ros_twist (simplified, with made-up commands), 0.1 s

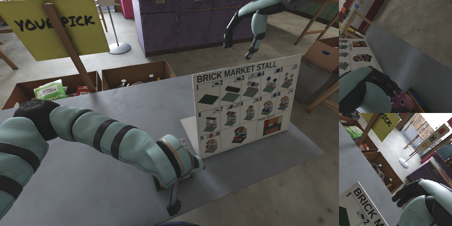R 520 -199 1122, 0 0 -100, 91 42 0, 52, tips 13 7 104, 18 71 105, 3 71 105. L 328 -74 836, 10 19 -98, -28 95 16, 24, tips 12 -20 104, 17 -57 105, 3 -57 105. Base. Camera 200 -8 1273, 64 -6 -76, -7 -100 2

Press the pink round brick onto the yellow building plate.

right_twist: {linear: {x: 0.000, y: 0.000, z: 0.000}, angular: {x: 0.00, y: 0.00, z: 0.00}}
right_gripper: {position: 0.052}
right_thumb: {thumb_x: 0.000, thumb_y: 0.000, thumb_z: 0.000}
right_index: {index_x: 0.000, index_y: 0.000, index_z: 0.000}
right_middle: {middle_x: 0.000, middle_y: 0.000, middle_z: 0.000}
left_twist: {linear: {x: 0.004, y: 0.011, z: -0.002}, angular: {x: -0.21, y: 0.11, z: 0.04}}
left_gripper: {position: 0.009}
left_thumb: {thumb_x: 0.000, thumb_y: 0.000, thumb_z: 0.000}
left_index: {index_x: 0.000, index_y: 0.000, index_z: 0.000}
left_middle: {middle_x: 0.000, middle_y: 0.000, middle_z: 0.000}
cmd_vel: {linear: {x: 0.000, y: 0.000}, angular: {z: 0.00}}
